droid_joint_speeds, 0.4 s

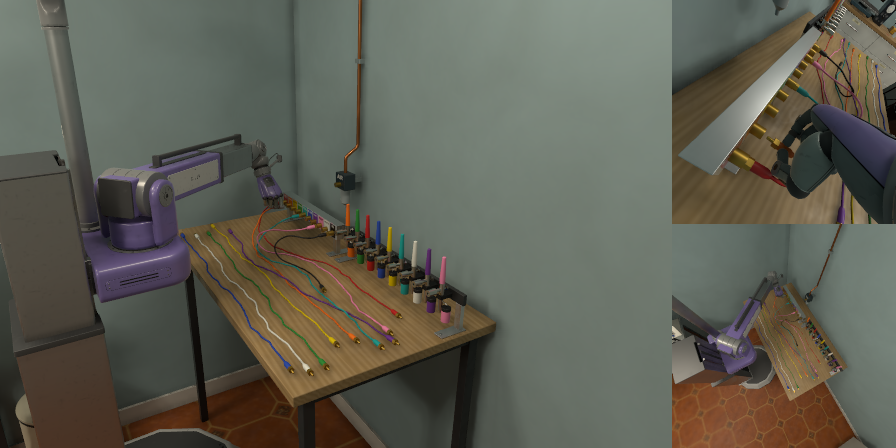R joints -40 86 198 -23 -97 134, 610 373 69, 15 21 -97, -1 -98 -21, 0, tips 19 38 104, 19 57 103, 7 33 70, -8 29 64, -17 31 57. Torso joints 693. Base. Camera -190 -1332 742, 49 79 -36, 85 -53 0

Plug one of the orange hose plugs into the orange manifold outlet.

[0.02, 0.00, 0.013, 0.00, 0.01, -0.02, 1.00, 0.000, 0.000, 0.000, 0.000, 0.000, 0.000, 0.000, 0.000, 0.000, 0.000, 0.000, 0.000, 0.000, 0.000, 0.000, 0.000, 0.000, 0.000, 0.000]
